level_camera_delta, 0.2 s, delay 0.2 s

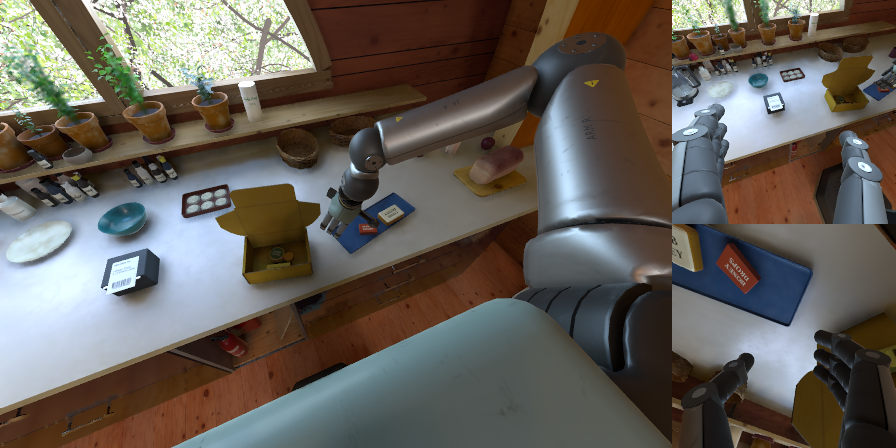R 9 529 446, -17 91 36, -51 23 -83, 69, tips 0 -44 145, 23 43 147, 0 42 147, -23 42 146. L -507 230 -71, -7 52 85, 100 9 3, 126, tips 0 76 145, 23 -74 147, 0 -74 147, -23 -74 147. Base. Head -21 51. Camera 657, 0 78 62, 100 0 0

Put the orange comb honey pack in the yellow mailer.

R555511530498466491500t500500500i500500500m500500500r500500500 L501500500 B500500500
